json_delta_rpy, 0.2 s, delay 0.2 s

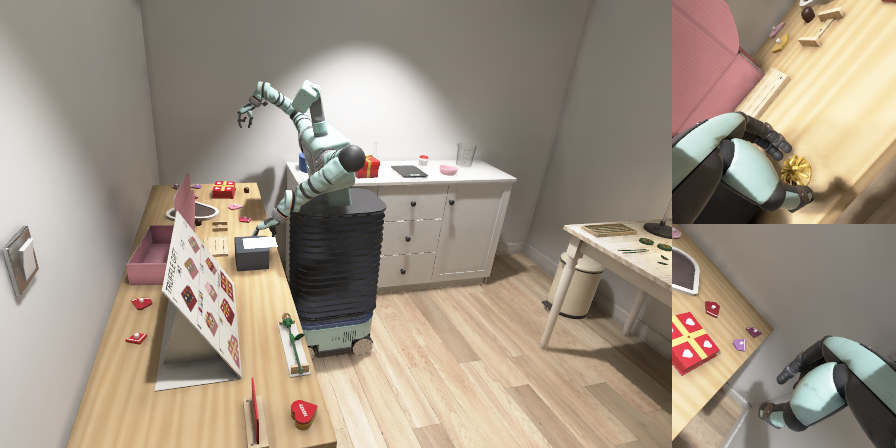R 381 -377 1101, 0 -1 -100, 100 0 0, 16, tips 13 20 104, 13 59 105, 5 37 62. L 377 377 816, 0 0 -100, -100 10 0, 41, tips 13 -13 105, 18 -66 105, 3 -67 105. Base. Camera 560 1824 1565, -28 -87 -41, -96 27 7

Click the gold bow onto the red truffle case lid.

{"left": {"grip": 0.48, "thumb": {"thumb_x": -0.2, "thumb_y": -5.5, "thumb_z": 0.1}, "index": {"index_x": 0.0, "index_y": 5.4, "index_z": -0.1}, "middle": {"middle_x": 0.7, "middle_y": 5.1, "middle_z": 0.0}}}
